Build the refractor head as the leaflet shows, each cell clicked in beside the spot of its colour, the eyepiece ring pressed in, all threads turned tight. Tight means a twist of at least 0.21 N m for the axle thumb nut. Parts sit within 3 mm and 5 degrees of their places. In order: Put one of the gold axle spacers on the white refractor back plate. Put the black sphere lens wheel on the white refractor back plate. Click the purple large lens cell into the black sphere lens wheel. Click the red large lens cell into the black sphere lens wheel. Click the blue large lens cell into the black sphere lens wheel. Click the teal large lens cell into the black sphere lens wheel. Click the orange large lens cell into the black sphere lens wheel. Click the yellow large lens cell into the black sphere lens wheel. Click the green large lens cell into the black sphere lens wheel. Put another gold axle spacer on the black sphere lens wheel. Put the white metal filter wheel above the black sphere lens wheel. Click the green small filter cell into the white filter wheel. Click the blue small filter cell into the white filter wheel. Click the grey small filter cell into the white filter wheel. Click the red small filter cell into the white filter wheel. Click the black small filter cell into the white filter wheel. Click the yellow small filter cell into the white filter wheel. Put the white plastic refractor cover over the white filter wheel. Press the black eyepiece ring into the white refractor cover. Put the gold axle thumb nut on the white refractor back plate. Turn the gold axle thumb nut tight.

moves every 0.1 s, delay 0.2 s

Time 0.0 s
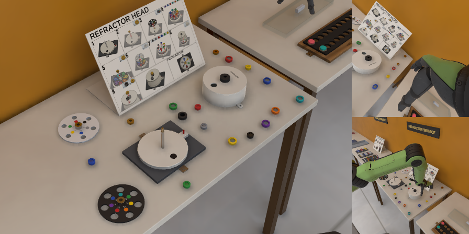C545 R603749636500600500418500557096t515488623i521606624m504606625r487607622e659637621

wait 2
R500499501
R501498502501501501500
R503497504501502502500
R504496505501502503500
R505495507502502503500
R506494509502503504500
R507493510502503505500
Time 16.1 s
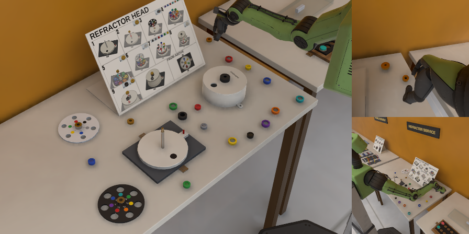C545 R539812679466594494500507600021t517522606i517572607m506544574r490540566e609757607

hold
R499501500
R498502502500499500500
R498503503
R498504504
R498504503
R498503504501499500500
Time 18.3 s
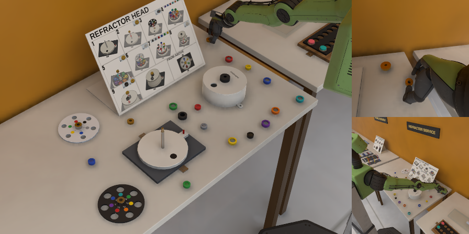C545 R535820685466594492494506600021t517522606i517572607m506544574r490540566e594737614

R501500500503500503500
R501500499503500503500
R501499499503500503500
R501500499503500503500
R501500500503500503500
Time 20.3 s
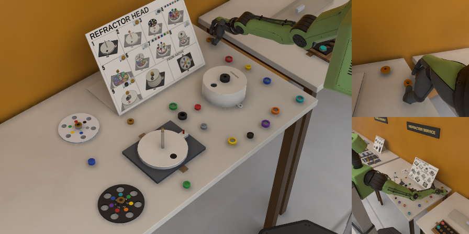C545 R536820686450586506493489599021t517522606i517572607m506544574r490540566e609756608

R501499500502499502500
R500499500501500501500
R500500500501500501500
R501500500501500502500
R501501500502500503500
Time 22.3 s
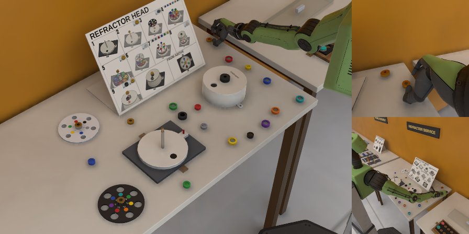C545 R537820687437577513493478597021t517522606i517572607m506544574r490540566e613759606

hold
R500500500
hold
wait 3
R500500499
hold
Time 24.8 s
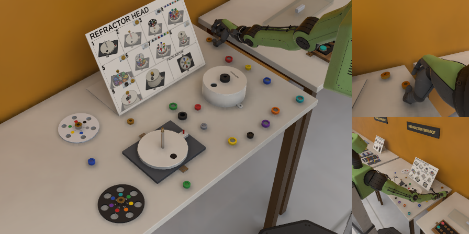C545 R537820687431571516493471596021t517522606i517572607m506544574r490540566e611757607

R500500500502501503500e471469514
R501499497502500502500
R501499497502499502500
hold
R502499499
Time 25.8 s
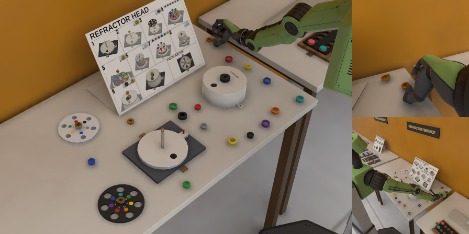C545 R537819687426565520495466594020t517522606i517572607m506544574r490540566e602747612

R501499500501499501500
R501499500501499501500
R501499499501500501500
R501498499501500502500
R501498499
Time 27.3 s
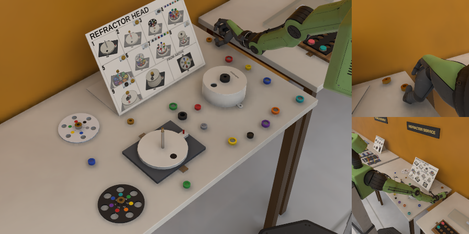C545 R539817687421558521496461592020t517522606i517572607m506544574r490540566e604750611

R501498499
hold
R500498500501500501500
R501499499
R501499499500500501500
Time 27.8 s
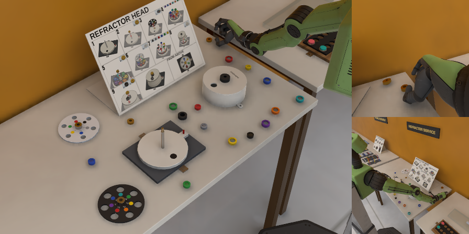C545 R539817686420556522496459591020t517522606i517572607m506544574r490540566e604749611

R501499499500500501500
R501499499501499501500
R501499499
R501499499501500501500
R500498500
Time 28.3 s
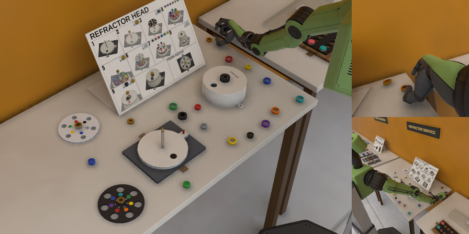C545 R540816686419554522497458591020t517522606i517572607m506544574r490540566e605750611

hold
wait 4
R501500500
hold
hold
hold
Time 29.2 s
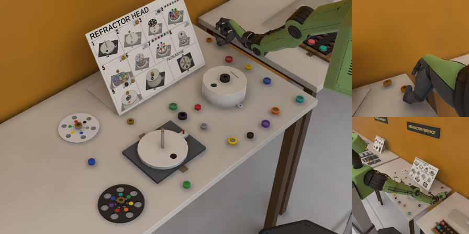C545 R540816686418553522497457590020t517522606i517572607m506544574r490540566e604750611

hold
R500499500500500501500
R500499499
R501499499501499501500
hold
R501499499501500501500
R501498499
R501498499500500501500
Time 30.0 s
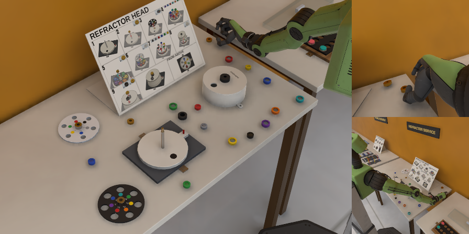C545 R540815686418552522497457590020t517522606i517572607m506544574r490540566e606751611

R500498499500500501500
R501499499501499501500
hold
R501499500501500501500
R501498500
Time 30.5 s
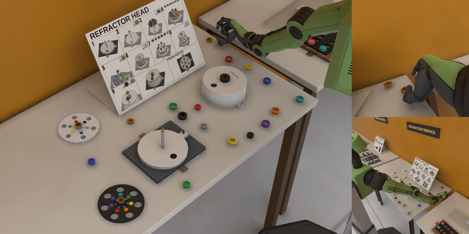C545 R541814685416550522497456590020t517522606i517572607m506544574r490540566e606751611

R500499499501500501500
R500500499
R501499499500500501500
R501499499501500502500
R501499499
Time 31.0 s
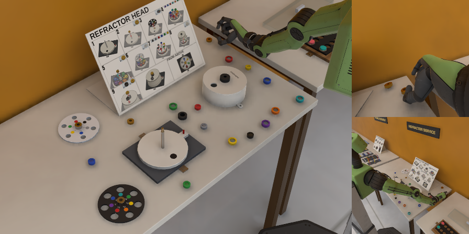C545 R541814685416549523497454589020t517522606i517572607m506544574r490540566e606751611

hold
R501498500500500501500
R501498499
R501498499501499501500
hold
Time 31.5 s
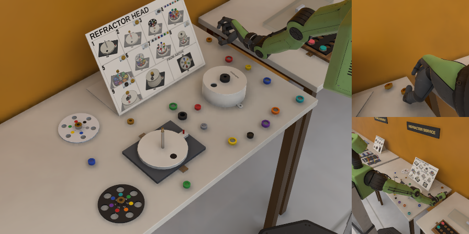C545 R542813685414547523498454589020t517522606i517572607m506544574r490540566e606751611

R501500499
R500498499501500501500
R500498499
R500499499500500501500
R501499499500500501500
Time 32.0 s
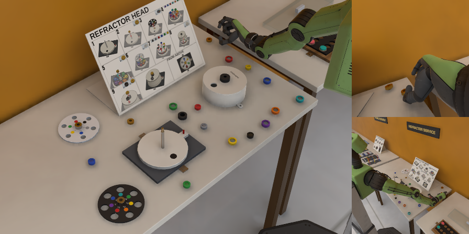C545 R542813685414545523498452588020t517522606i517572607m506544574r490540566e607752611

R501499499501500501500
R501498499501499501500
hold
R501499499500500501500
hold
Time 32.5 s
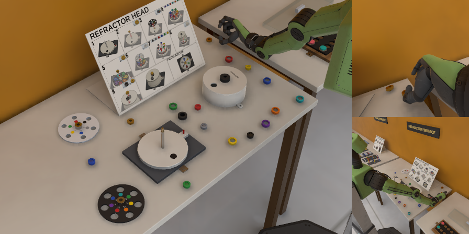C545 R542812684413543523499452587020t517522606i517572607m506544574r490540566e607752611

R500499500501500501500
R501499499
R501499499501500501500
R500498499
R501499499500499501500
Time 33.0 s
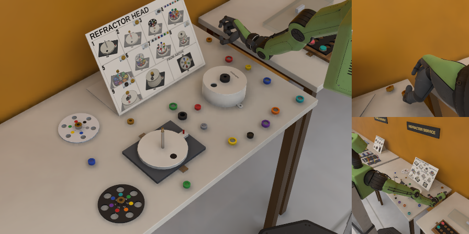C545 R543812684412542523499451587020t517522606i517572607m506544574r490540566e607752611

hold
R501499499501500501500
R501498499
hold
R500498499501499501500
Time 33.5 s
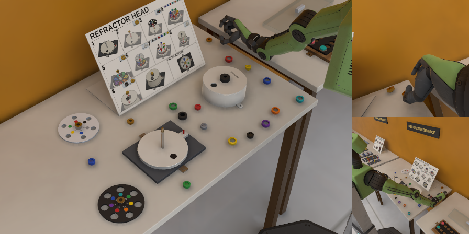C545 R543811684411540522499450586020t517522606i517572607m506544574r490540566e608753610

hold
R501499500500500501500
R501499500500500501500
R501499499
R501499499501500501500
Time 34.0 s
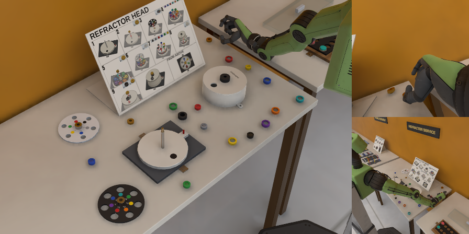C545 R543810683410538522500449586020t517522606i517572607m506544574r490540566e608753610

hold
hold
hold
R500499499
hold
R500499499501499501500
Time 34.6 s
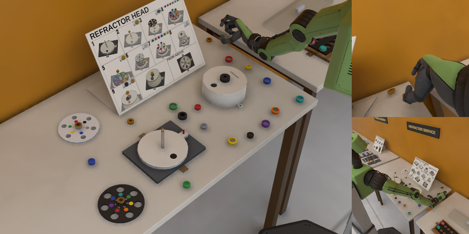C545 R544810683410537522500448586020t517522606i517572607m506544574r490540566e608753611

R501499499
R502499499500500501500
R500498500500500501500
R500499499
R501499499501500501500
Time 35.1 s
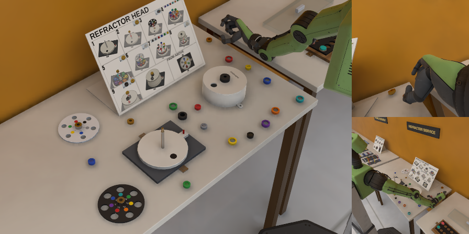C545 R544809683409536522500448585020t517522606i517572607m506544574r490540566e609753610

R501498499
hold
R500499500500499501500
R500498499501499501500
R501498499501500501500
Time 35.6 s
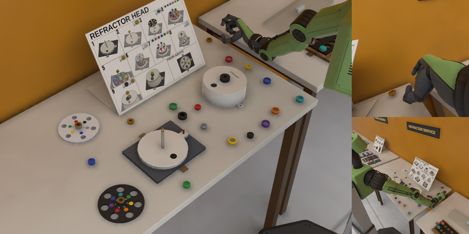C545 R544808683409535522500447585020t517522606i517572607m506544574r490540566e608753611

R500498499
R500499499500500501500
R501499499
R501499499501499501500
R501499499
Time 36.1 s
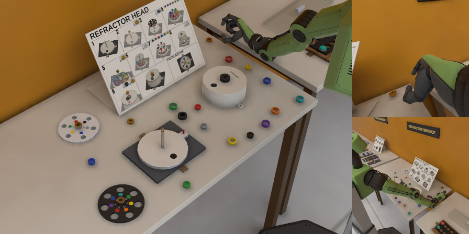C545 R545808682408533522501446584020t517522606i517572607m506544574r490540566e609753611

hold
R500498500501500501500
R501498499
hold
R500498499500500501500
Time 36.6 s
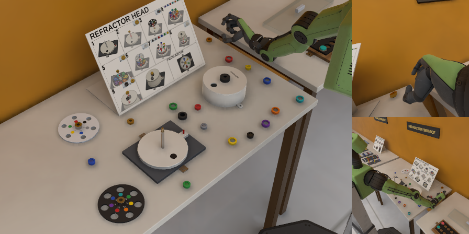C545 R545807682407531521501445584020t517522606i517572607m506544574r490540566e610754610

R500498499
R500499499501499501500
R501499499
hold
R501498500500500501500
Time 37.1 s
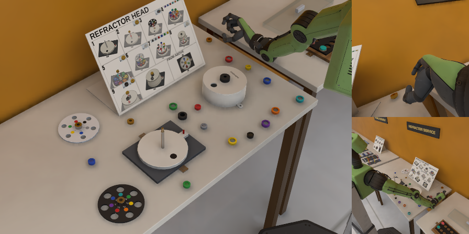C545 R545806681407530521501444583020t517522606i517572607m506544574r490540566e610754610

hold
R500498499501500501500
hold
R500498499
R501499499500499501500
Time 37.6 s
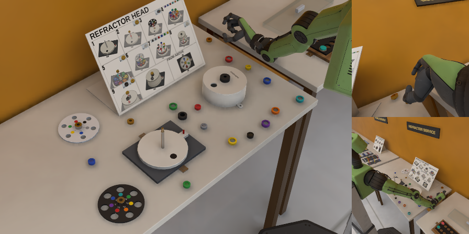C545 R546806681406528521502444583020t517522606i517572607m506544574r490540566e610754610

R501499499
R501499499501500501500
R501498499
hold
R500498499500499501500
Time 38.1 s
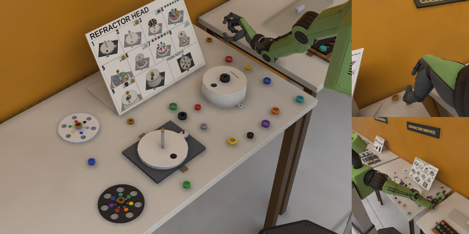C545 R546805681406527521502443582020t517522606i517572607m506544574r490540566e610754610

hold
R501499499501500501500
R501498499
hold
R500499499500499501500
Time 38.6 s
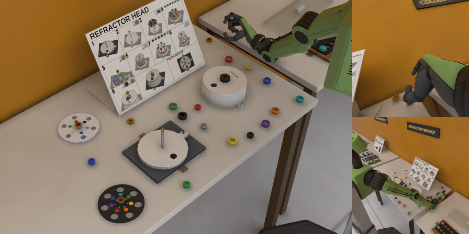C545 R546804680405525520502443582020t517522606i517572607m506544574r490540566e610754610

R501499499
R501498500501500501500
R501498500
R500499499
R500499499500499501500
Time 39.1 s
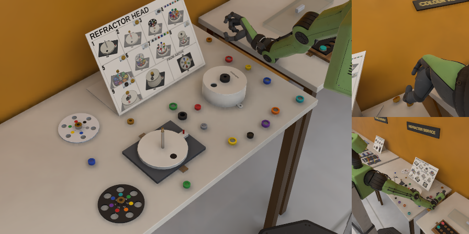C545 R547803680405524520503442581020t517522606i517572607m506544574r490540566e610754610

R500499499
hold
hold
hold
hold
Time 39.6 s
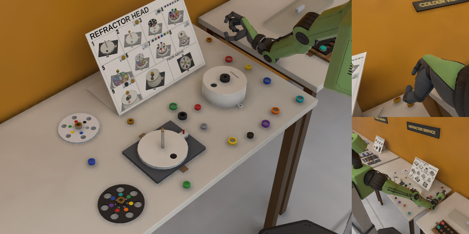C545 R547803680404522519503442581020t517522606i517572607m506544574r490540566e611755610

R500499499501500500500
R501498499
R501498499500500501500
R500499499500500501500
R500499499
R501499499501499501500
